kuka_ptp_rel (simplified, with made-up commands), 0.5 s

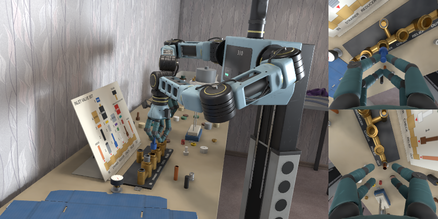R joints 85 63 -97 136 -100 84 -58, 333 -187 981, 0 0 -100, 66 -75 0, 35, tips 19 -26 131, 19 26 131, -19 26 131, -19 -26 131. L joints 66 17 -82 98 -112 93 -70, 406 -7 940, 0 -1 -100, -86 -51 1, 6, tips 18 11 130, 19 -11 130, -19 -6 128, -19 5 128. Torso joints 768. Base. Camera 721 1079 1348, -28 -93 -25, -96 27 7

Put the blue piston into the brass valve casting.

R: PTP_REL {A1 -0.07, A2 0.15, A3 -0.06, A4 -0.02, A5 -0.10, A6 -0.08, A7 -0.16}
R: GRIP(35.5)
L: PTP_REL {A1 -0.41, A2 -0.65, A3 -0.56, A4 -1.15, A5 -0.55, A6 -0.78, A7 -0.28}
L: GRIP(0.0)
